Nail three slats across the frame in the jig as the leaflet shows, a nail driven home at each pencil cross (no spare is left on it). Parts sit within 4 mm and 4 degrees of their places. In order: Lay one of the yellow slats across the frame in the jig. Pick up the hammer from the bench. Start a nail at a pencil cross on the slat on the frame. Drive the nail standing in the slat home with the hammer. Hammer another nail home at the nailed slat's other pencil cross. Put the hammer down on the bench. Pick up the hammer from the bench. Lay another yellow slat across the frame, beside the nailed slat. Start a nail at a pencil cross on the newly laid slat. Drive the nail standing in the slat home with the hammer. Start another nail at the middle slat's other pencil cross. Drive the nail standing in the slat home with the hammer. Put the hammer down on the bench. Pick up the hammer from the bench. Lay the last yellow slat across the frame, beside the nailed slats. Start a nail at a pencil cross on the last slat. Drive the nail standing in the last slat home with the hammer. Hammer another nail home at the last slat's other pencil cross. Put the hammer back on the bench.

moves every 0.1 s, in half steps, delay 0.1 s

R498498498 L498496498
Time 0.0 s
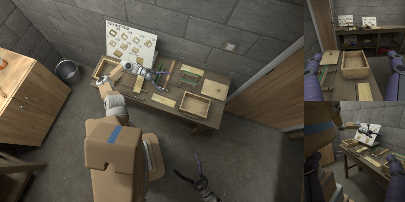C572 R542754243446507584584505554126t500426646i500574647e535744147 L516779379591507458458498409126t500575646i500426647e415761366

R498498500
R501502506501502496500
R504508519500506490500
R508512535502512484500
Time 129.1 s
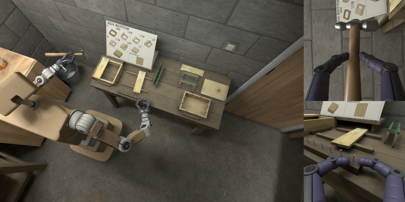C572 R473839368483514598599500517015t500484630i500515631e445796272 L338793444571500571500600500015t500516645i500484646e245812362

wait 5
R496496499
hold
hold
Rt500504500i500497500
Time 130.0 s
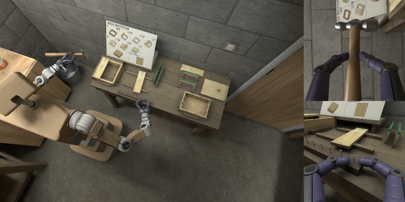C572 R473839369483514598599500517015t500484630i500515631e445797272 L338793444571500571500600500015t500516645i500484646e245812362

Rt500505500i500495500
Rt500505500
Rt500504500i500495500
Rt500503500i500495500
Rt500503500i500495500
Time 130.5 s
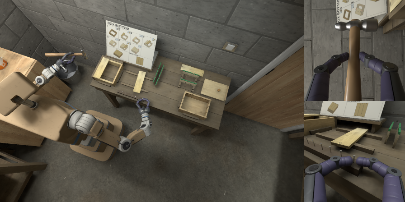C572 R473839369483514598599500517003t500490630i500510631e445797272 L338793444571500571500600500015t500516645i500484646e245812362

Rt500504500i500495500
Rt500504500
Rt500501499i500497499
Rt500502498i500495497
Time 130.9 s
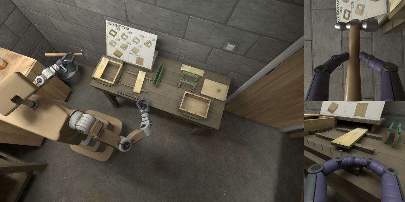C572 R473839369483514598599500517000t500493630i500506631e445797272 L338793444571500571500600500015t500516645i500484646e245812362

R496496499
Rt500503498i500495497
hold
R498484498i500495497
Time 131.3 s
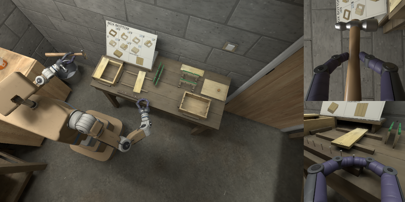C572 R473839369483514598599500517000t500493630i500505631e444797272 L338793444570500571500600500015t500516645i500484646e245812362

R497468497
R485456503
R469450511
R448442523
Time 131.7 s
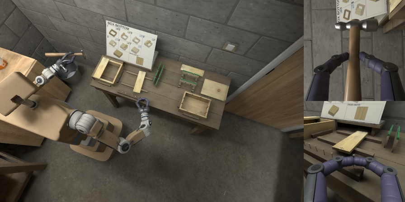C572 R472834369483514598599500517000t500493630i500505631e443796269 L338793444571500571500600500015t500516645i500484646e245812362

R429438531
R423440534
R418444537e465518492
R414464536504498501500
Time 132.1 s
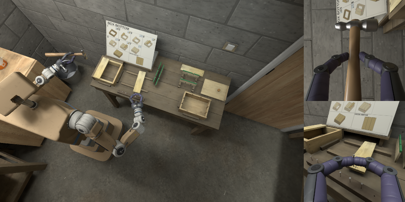C572 R459822376484514598599500516000t500493630i500505631e434800265 L338793444570500571500600500015t500516645i500484646e245812362

R411484537504496501500
R411494539504496501500
R413498540504496499500
R411498537504496499500
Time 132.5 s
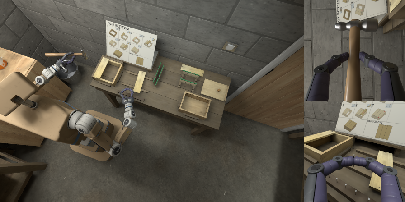C572 R440818384482513598598501518000t500493630i500505631e426806267 L338793444570500571500600500015t500516645i500484646e245812362

R411498537504496501500
R411498537504496501500
R411498539504496501500
R411498539
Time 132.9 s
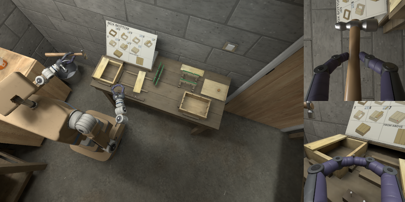C572 R421818393480510597598500520000t500493630i500505631e416811272 L337793444570500571500600500015t500516645i500484646e245812362

R413498538504498501500
R411500537504496501500
R413500538504496501500
R413500538
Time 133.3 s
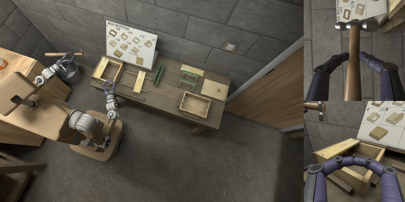C572 R402818402478507597597500522000t500493630i500505631e404816279 L337793444570500571500600499015t500516645i500484646e245812362

R413498538502498500500
R413498538504496501500
R418500535504496501500
R444498522
